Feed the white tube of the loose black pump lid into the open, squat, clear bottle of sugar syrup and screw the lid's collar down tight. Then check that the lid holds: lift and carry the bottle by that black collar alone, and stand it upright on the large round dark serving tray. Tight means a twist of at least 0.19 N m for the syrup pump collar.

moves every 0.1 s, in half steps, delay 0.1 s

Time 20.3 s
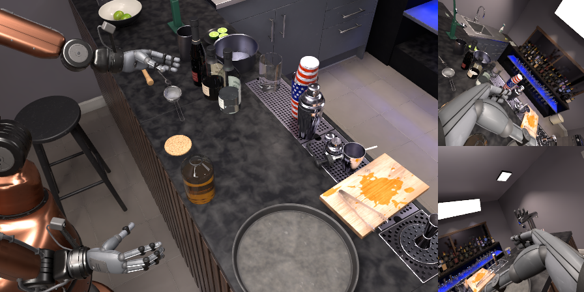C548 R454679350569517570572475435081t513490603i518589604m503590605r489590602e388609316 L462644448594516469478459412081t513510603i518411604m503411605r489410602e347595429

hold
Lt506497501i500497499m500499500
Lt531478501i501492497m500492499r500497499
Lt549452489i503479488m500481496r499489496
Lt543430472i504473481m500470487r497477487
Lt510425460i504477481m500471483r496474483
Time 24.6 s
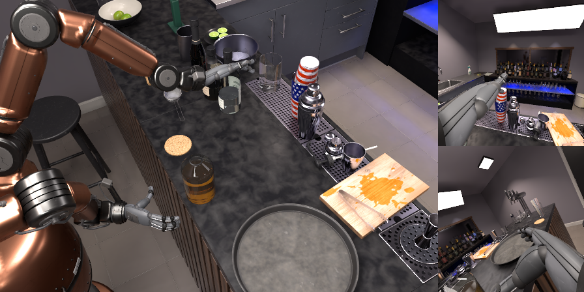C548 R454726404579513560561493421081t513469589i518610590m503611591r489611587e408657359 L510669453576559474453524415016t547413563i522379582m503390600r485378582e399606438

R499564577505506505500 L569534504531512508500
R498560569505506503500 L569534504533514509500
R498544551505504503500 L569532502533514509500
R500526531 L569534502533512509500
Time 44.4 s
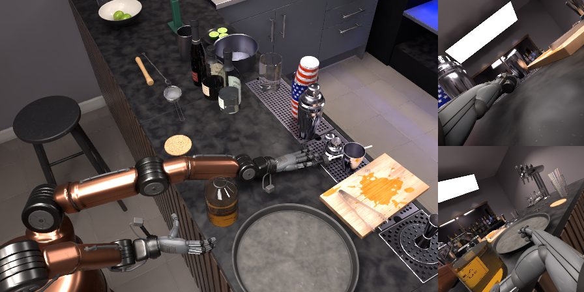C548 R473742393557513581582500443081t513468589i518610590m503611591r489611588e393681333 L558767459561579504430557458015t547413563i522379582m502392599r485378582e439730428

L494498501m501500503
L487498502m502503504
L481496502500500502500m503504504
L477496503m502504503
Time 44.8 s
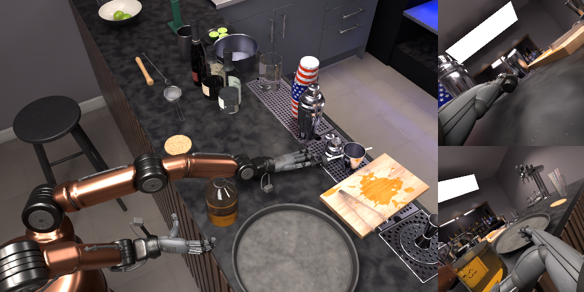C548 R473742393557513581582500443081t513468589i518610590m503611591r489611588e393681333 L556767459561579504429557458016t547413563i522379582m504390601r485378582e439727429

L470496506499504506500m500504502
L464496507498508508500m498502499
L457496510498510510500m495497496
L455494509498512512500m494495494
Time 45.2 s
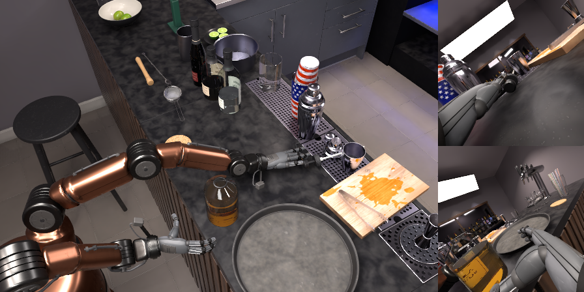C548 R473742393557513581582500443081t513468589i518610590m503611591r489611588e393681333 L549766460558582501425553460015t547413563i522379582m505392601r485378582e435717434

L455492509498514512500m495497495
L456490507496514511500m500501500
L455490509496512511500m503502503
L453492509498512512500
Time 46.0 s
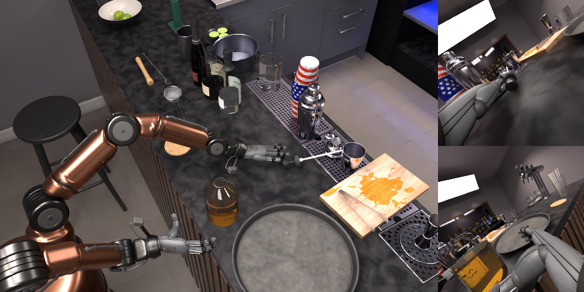C548 R473742393557514581582500443081t513468589i518610590m503611591r489611588e393681333 L528764463542590489411539476016t546413563i522379582m504389600r485378582e418704454

L455494511498510510500m500507504
L456494516498508508500m498505501
L456494514499508506500m498499498
L456494514499508506500m499495497
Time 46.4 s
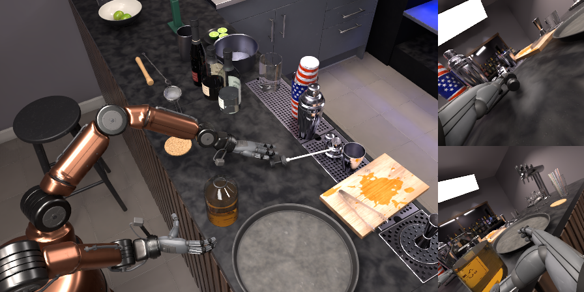C548 R473742393557513581582500443081t513468589i518610590m503611591r489611588e393681333 L518763465535593485407532482013t547413563i522379582m504397603r485378582e410701461

L458494516499508506500m500495497
L458496514499508504500
L467498512499506504500m500499499
L478496508501504504500
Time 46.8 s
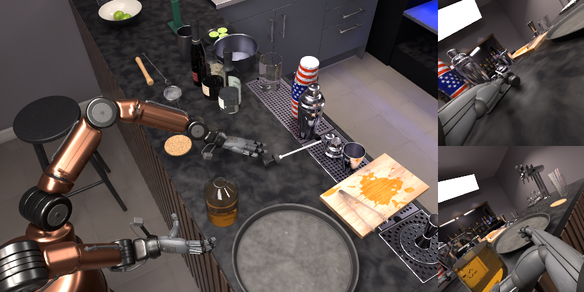C548 R473742393557514581582500443081t513468589i518610590m503611591r489611588e393681333 L509762468530594483405529488015t547413563i522379582m504391600r485378582e401700467

L489498504
hold
hold
L502474500
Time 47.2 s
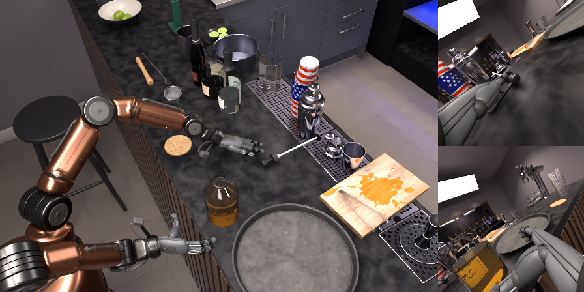C548 R473742393557514581582500443081t513468589i518610590m503611591r489611588e393681333 L507762469529594484404527489016t547413563i522379582m504391600r485378582e399700468

L504450501
L511444498504504499500
L517450495509510498500
L528454491515516495500
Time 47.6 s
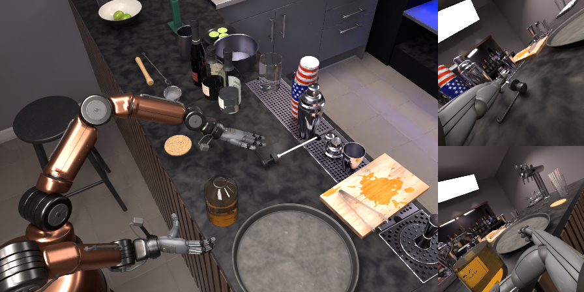C548 R473742393557513581582500443081t513468589i518610590m503611591r489611588e393681333 L509752469529595485404528492016t547413563i522379582m504391600r485378582e399697466

L537458487522522494500
L540460486524524495500
L540460486524524495500
L540460486524526493500
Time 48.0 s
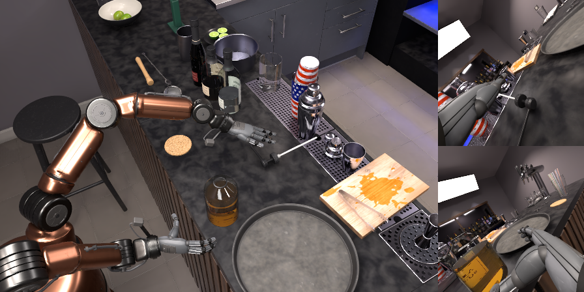C548 R473742393557514581582500443081t513468589i518610590m503611591r489611588e393681333 L517743467531595495406531512016t547413563i522379582m504391600r485378582e404699464

L540460486524526493500
L540462486524524493500
L538464485524524495500
L529476489526524495500
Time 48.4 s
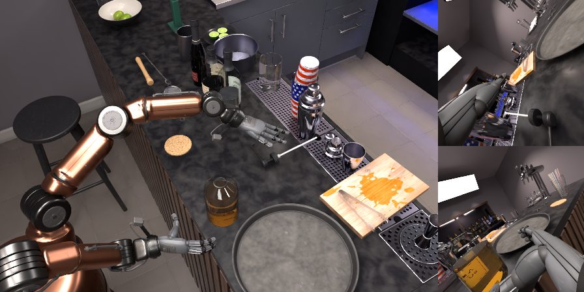C548 R473742393557514581582500443081t513468589i518610590m503611591r489611588e393681333 L526734464536593506412531536016t547413563i522379582m504391600r485378582e412704461

L518488491526524493500
L509498496524524493500
L502506498524524493500
L498512498524526495500
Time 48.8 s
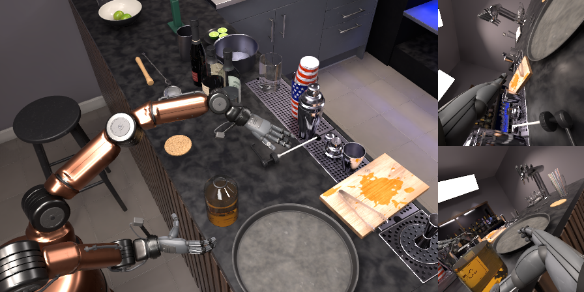C548 R473742393557514581582500443081t513468589i518610590m503611591r489611588e393681333 L530732463542589516422527557016t547413563i522379582m504391600r485378582e419708456

L496512499524526495500
L498512500524524493500
L498512498524524493500
L498512498524524495500
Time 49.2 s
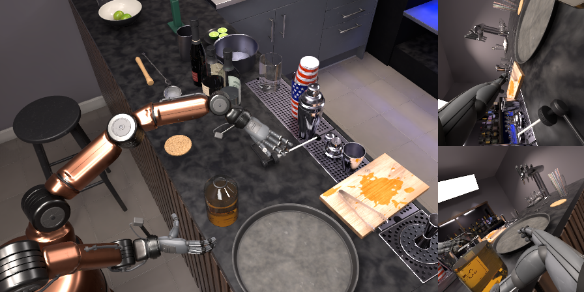C548 R473742393557514581582500443081t513468589i518610590m503611591r489611588e393681333 L530735463551583524436517575016t547413563i522379582m504391600r485378582e419711458

L498512500524524495500
L496512499522524494500
L496510499522522494500
L498506500517516495500
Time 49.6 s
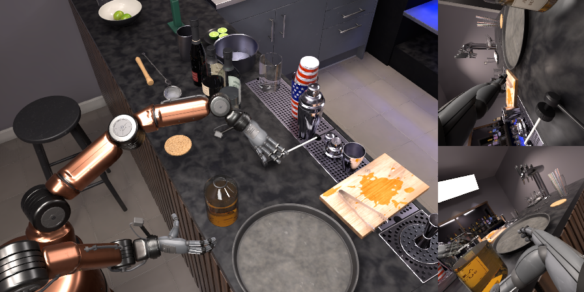C548 R473742393557514581582500443081t513468589i518610590m503611591r489611588e393681333 L530737463559576528452505588016t547413563i522379582m504391600r485378582e419713458

L498504500509510498500
L500502500504506499500
L500500500
hold
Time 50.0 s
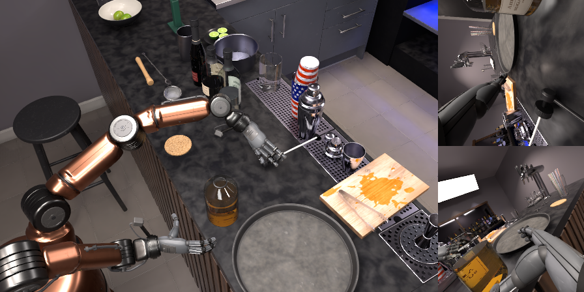C548 R473742393557514581582500443081t513468589i518610590m503611591r489611588e393681333 L530738463562573529459500591016t547413563i522379582m504391600r485378582e419714459

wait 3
Lt503502501i500501501
Lt515516510i500508508m500503501r500507507
Lt517541526i499518516m501509504r502543520
Lt498566537i498524517m502515505r505578503
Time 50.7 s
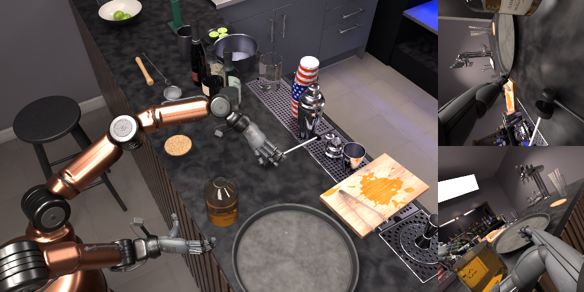C548 R473742393557514581582500443081t513468589i518610590m503611591r489611588e393681333 L530738463562573528458500591019t555420568i522385588m504393600r485382586e419714459

Lt461579532i498522513m502516504r506577469
Lt451562517m501511502r504545455
Lt463535503
Lt482516497
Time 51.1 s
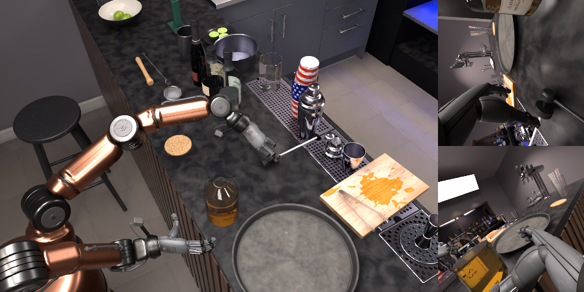C548 R473742393557514581582500443081t513468589i518610590m503611591r489611588e393681333 L530738463562573528458500591079t524501606i520409604m505409605r491466562e419714459

Lr500500496
L502510500t497494500i500512501m500512500
L507530504t499491501
L511544506500498500500i500505500m500511500
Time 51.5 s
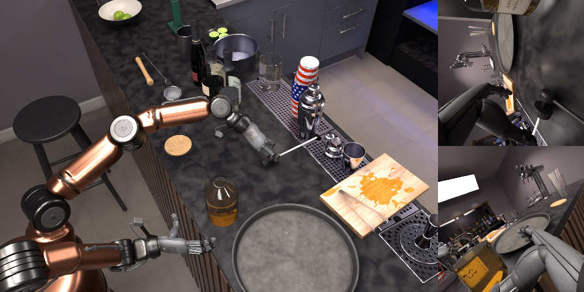C548 R473742393557513581582500443081t513468589i518610590m503611591r489611588e393681333 L530740463562573528458500591077t513506604i520418606m505416605r491466555e420714459

L511546506t500494500i500503500
L509542506t500487501i500506501m500505500
L509536506t500498500i500503500m500501500
L509534504
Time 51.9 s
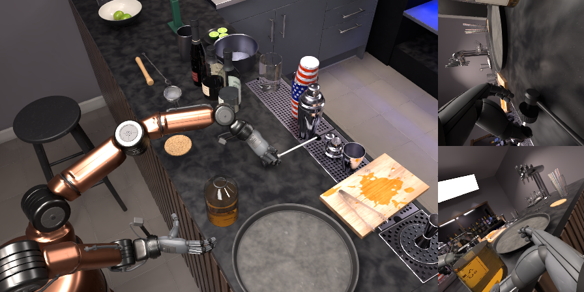C548 R473742393557514581582500443081t513468589i518610590m503611591r489611588e393681333 L533750464562573529458500591058t513495605i520425606m505425605r491466555e422720459

L508528502
L506520501
L504512501
L502508500
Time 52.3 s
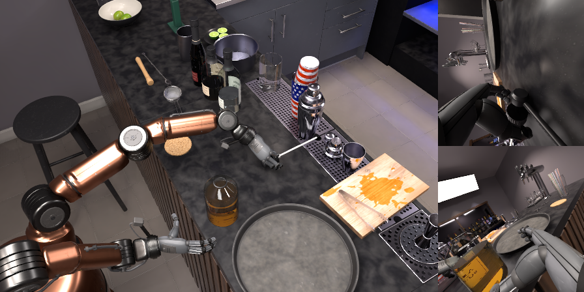C548 R473742393557514581582500443081t513468589i518610590m503611591r489611588e393681333 L535755465562573529458500591061t513498605i520424605m505424605r491466555e424724457

hold
hold
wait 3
L498496500
hold
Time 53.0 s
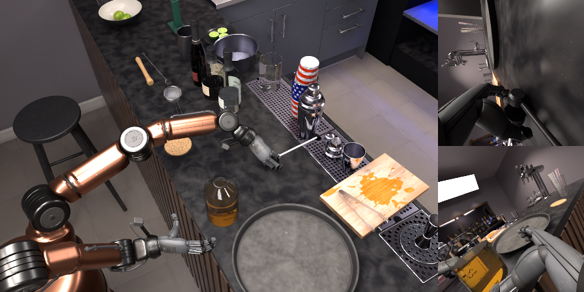C548 R473742393557514581582500443081t513468589i518610590m503611591r489611588e393681333 L535756465562573529458500591062t513498605i520424605m505424605r491466555e424725457

hold
hold
L498496500t500495500i500505500m500505500
L498492502
Li500505500m500505500
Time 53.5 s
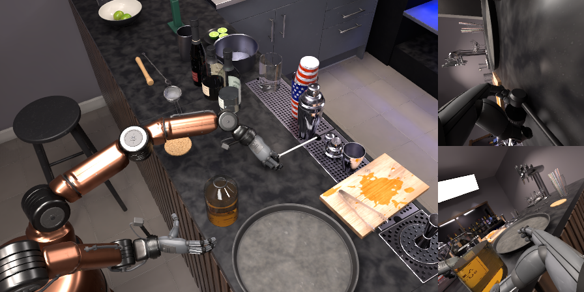C548 R473742393557514581582500443081t513468589i518610590m503611591r489611588e393681333 L534756465562573529458500591060t513497605i520425605m505425605r491466555e424724457

L500496498t500496500i500502500
L500498498t501480498i500510499m500510498r500500499
Lt500492500i500504500m500504499r500501500
Lt499503500i500499500m500499500
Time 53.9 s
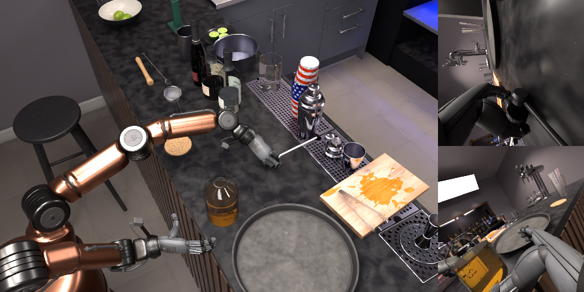C548 R473742393557514581582500443081t513468589i518610590m503611591r489611588e393681333 L534755465562573529458500591045t513489605i520431605m505431605r491466555e424724457

Lt499509500m500495501r500500501
Lt499498500i500504500m500504501
Lt500496500i500505500m500505500
Lt500495500i500505500m500505500
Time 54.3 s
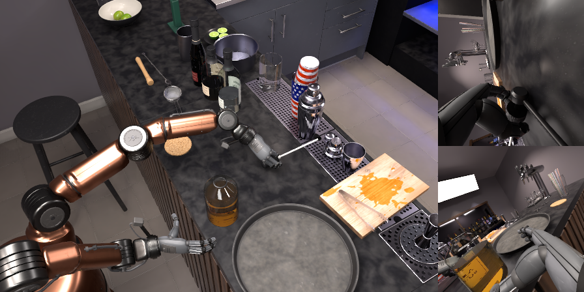C548 R473742393557514581582500443081t513468589i518610590m503611591r489611588e393681333 L534755465562573529458500591046t512489604i520432605m505431605r491466556e424724457

Lt500495500i500505500m500505500
Lt500501500i500505500m500505500
Lt500498500i500501500m500501500
Lt501488498i500504499m500504498r500500498
